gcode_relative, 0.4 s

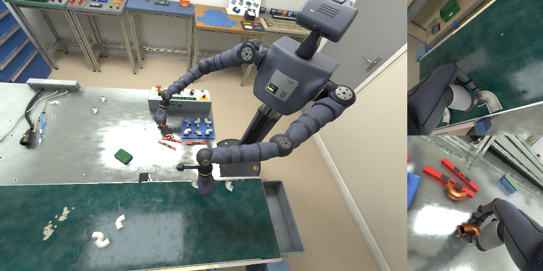R 473 -492 17, -1 0 -100, 92 39 -1, 17, tips 15 31 124, 24 63 125, 6 63 125, -9 40 65, -21 39 58. L 663 20 196, -14 -17 -98, -53 -82 22, 0, tips 15 -39 124, 16 -52 125, 6 -44 71, -10 -41 63, -21 -39 57. Base. Camera 899 121 1011, -48 -30 -83, -67 73 13

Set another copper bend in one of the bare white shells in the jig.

T1 G91 G1 X-10.7 Y15.7 Z39.1 A-0.1 B0.0 C17.9 S2.3
T1 M100 (index) -1.0 -0.8 -0.2
T1 M100 (ring) 0.1 0.0 -2.3
T1 M100 (little) -0.4 0.0 -1.3
